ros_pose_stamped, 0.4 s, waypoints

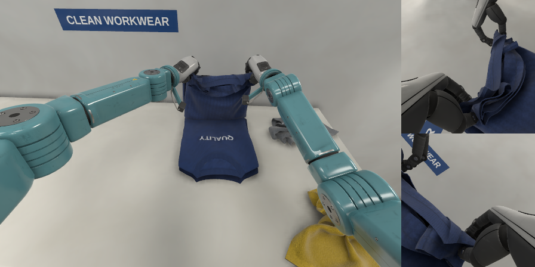R 806 -175 1055, 74 0 -68, 67 17 73, 5, tips 14 38 123, 21 58 124, 4 59 124. L 806 36 1056, 78 -6 -63, -47 61 -64, 4, tips 15 -39 122, 21 -58 124, 4 -58 124. Base. Head 0 41. Camera 160 0 1351, 75 0 -66, 0 -100 0
right_pose: {position: {x: 0.8065, y: -0.1747, z: 1.0547}, orientation: {x: 0.592, y: 0.699, z: 0.260, w: 0.307}}
right_gripper: {position: 0.0053}
right_thumb: {thumb_x: 0.0142, thumb_y: 0.0380, thumb_z: 0.1228}
right_index: {index_x: 0.0210, index_y: 0.0580, index_z: 0.1241}
right_middle: {middle_x: 0.0040, middle_y: 0.0586, middle_z: 0.1243}
left_pose: {position: {x: 0.8065, y: 0.0356, z: 1.0564}, orientation: {x: -0.387, y: 0.814, z: -0.214, w: 0.376}}
left_gripper: {position: 0.0036}
left_thumb: {thumb_x: 0.0152, thumb_y: -0.0394, thumb_z: 0.1225}
left_index: {index_x: 0.0213, index_y: -0.0580, index_z: 0.1245}
left_middle: {middle_x: 0.0038, middle_y: -0.0579, middle_z: 0.1241}
base: {forward: 0.0000, left: 0.0000, turn_left: 0.000}
head: {pan: 0.001, tilt: 0.722}

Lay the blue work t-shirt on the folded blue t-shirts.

right_pose: {position: {x: 0.7871, y: -0.1750, z: 1.0382}, orientation: {x: 0.606, y: 0.704, z: 0.240, w: 0.282}}
right_gripper: {position: 0.0000}
right_thumb: {thumb_x: 0.0166, thumb_y: 0.0485, thumb_z: 0.1191}
right_index: {index_x: 0.0205, index_y: 0.0509, index_z: 0.1214}
right_middle: {middle_x: 0.0042, middle_y: 0.0552, middle_z: 0.1228}
left_pose: {position: {x: 0.7872, y: 0.0356, z: 1.0406}, orientation: {x: -0.378, y: 0.835, z: -0.192, w: 0.352}}
left_gripper: {position: 0.0000}
left_thumb: {thumb_x: 0.0163, thumb_y: -0.0494, thumb_z: 0.1187}
left_index: {index_x: 0.0207, index_y: -0.0500, index_z: 0.1216}
left_middle: {middle_x: 0.0040, middle_y: -0.0553, middle_z: 0.1229}
base: {forward: 0.0000, left: 0.0001, turn_left: 0.000}
